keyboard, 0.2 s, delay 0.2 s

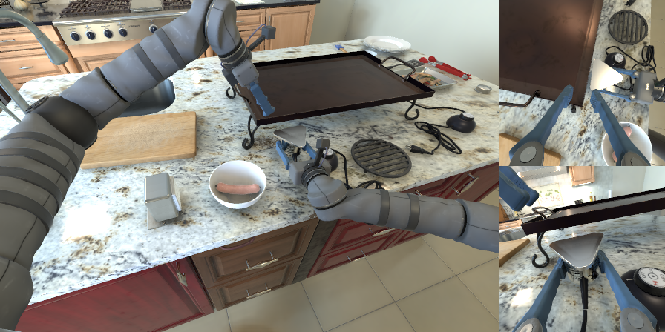R 131 461 533, -20 19 96, 98 0 20, 60. L 42 333 561, 45 86 24, 32 9 -94, 38. Camera 513, 0 72 69, 100 0 0

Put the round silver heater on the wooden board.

R> a42 r17 s9 k1 q7 l1 x10 L> a44 r7 s7 k1 q2 l1
